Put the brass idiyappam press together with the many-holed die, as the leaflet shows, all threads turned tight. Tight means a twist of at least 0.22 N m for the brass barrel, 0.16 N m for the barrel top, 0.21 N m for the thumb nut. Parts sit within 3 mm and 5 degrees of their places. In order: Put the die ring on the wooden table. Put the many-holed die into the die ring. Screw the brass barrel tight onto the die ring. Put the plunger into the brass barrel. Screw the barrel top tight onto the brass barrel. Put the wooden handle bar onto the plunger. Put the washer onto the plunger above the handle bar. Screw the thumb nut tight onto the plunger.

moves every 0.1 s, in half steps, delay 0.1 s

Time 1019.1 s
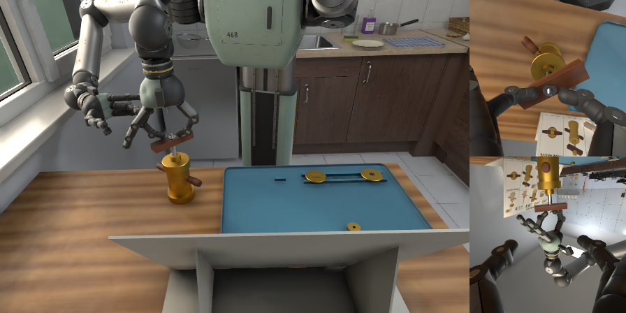C533 R419585432576500436564500576080t500450645i523602629m500548647r477602629e374535544 L459583401501600500600499510023t500522629i523404635m500481631r477405635e530491418

Li500495495r500494496
Li500495496
L502496501
L502492501
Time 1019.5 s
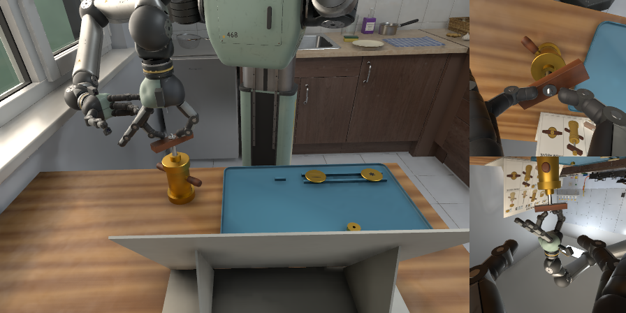C533 R419585432576500436564500576080t500450645i523602629m500548647r477602629e374535544 L459583401501600500600499510024t500522629i523401632m500480631r477397629e530491418

L504488502i500496497
L504480502
L504474502
L504472502i500499499r500499499
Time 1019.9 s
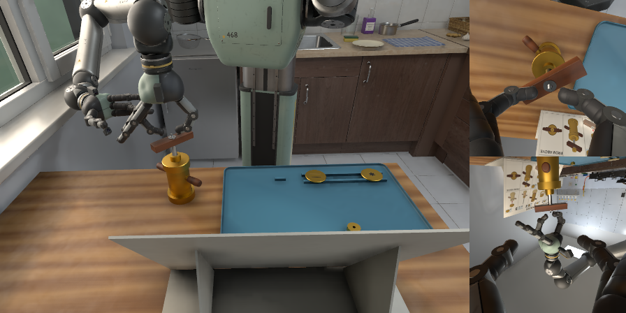C533 R419585432576500436564500576080t500450645i523602629m500548647r477602629e374535544 L459579401501600500600499510024t500522629i523398629m500480631r477398630e531489418

L504474502
L504482502
hold
hold
